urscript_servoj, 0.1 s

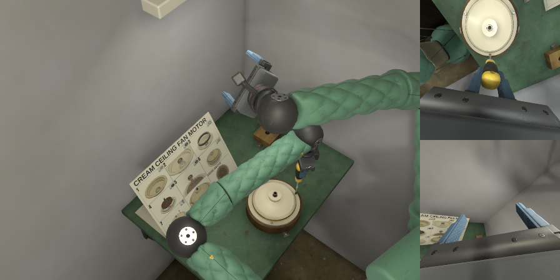R joints 157 14 -102 83 -99 95 -151, 660 39 1617, 89 -35 -31, -2 -69 72, 110. L joints 111 14 -83 109 -67 94 -30, 541 -162 1089, 0 0 -100, 79 -61 0, 31. Torso joints 500. Camera 117 604 2392, 46 -39 -80, -68 -73 -4
servoj([2.7397, 0.2362, -1.7863, 1.4554, -1.7322, 1.6653, -2.6395]) # right
rq_move(0) # right
servoj([1.9449, 0.2408, -1.4435, 1.9093, -1.1635, 1.6427, -0.5256]) # left
rq_move(183) # left
set_torso([0.500])

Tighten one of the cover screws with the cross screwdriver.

servoj([2.7401, 0.2361, -1.7861, 1.4544, -1.7321, 1.6654, -2.6402]) # right
servoj([1.8917, 0.2345, -1.3951, 1.9106, -1.1962, 1.6904, -0.9780]) # left
rq_move(209) # left
